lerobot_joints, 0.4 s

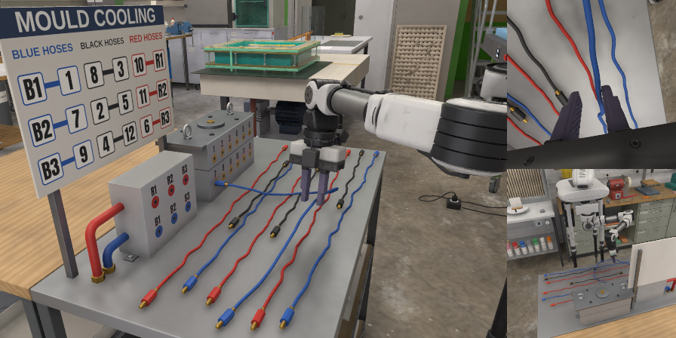R joints -78 100 87 129 -93 -92 -130, 606 113 91, 2 15 -99, -98 19 0, 26. Torso joints 585. Base. Camera 424 891 489, 35 -85 -38, -93 -38 -2
{"j1.pos": -77.9, "j2.pos": 99.8, "j3.pos": 86.8, "j4.pos": 129.2, "j5.pos": -93.1, "j6.pos": -92.2, "j7.pos": -130.5, "grip.pos": 24, "t1.pos": 585.1, "forward.pos": 0.0, "left.pos": 0.0, "turn_left.pos": 0.0}

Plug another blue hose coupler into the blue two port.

{"j1.pos": -84.3, "j2.pos": 102.2, "j3.pos": 89.7, "j4.pos": 122.4, "j5.pos": -86.0, "j6.pos": -92.5, "j7.pos": -119.4, "grip.pos": 24, "t1.pos": 584.9, "forward.pos": 0.0, "left.pos": 0.0, "turn_left.pos": 0.0}
